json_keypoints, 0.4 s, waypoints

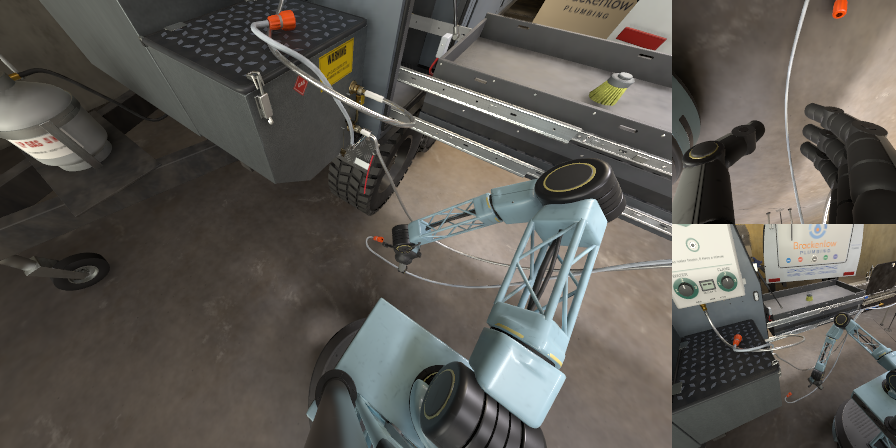R 522 216 327, 25 -22 -94, 96 20 20, 51, tips 0 -39 176, 30 35 179, 0 36 178, -30 36 178. Base. Camera -6 244 1339, 41 31 -86, 61 -80 0
{"arm": {"points": [492.5, 242.3, 440.7, 487.7, 208.6, 320.2, 556.1, 222.6, 334.7], "thumb": [0.0, -38.5, 176.3], "index": [30.3, 35.5, 178.6], "middle": [0.0, 36.1, 178.1], "ring": [-30.3, 36.0, 178.4]}, "base": [0.0, 0.0, 0.000]}

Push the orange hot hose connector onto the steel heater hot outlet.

{"arm": {"points": [492.8, 242.5, 340.9, 487.9, 208.7, 220.4, 556.7, 222.8, 234.9], "thumb": [0.0, -38.8, 176.3], "index": [30.3, 35.6, 178.6], "middle": [0.0, 35.4, 178.0], "ring": [-30.3, 35.3, 178.4]}}
